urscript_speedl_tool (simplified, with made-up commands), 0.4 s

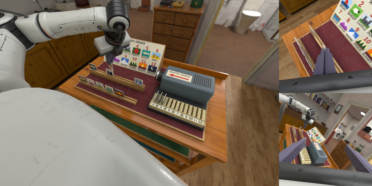R 372 110 19, -49 7 87, 78 -41 47, 128. L -146 315 484, -34 84 43, 79 0 62, 1. Base. Head 39 49. Camera 466, 0 75 66, 100 0 0

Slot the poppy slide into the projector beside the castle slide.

right: speedl(in_tool([0.000, 0.000, 0.000, 0.00, 0.00, 0.00]), a=5)
right: rq_move(0)
left: speedl(in_tool([-0.191, 0.082, -0.123, -0.38, 0.00, 0.56]), a=5)
left: rq_move(255)
set_base([0.000, 0.000, 0.000])
set_head([0.00, 0.00])
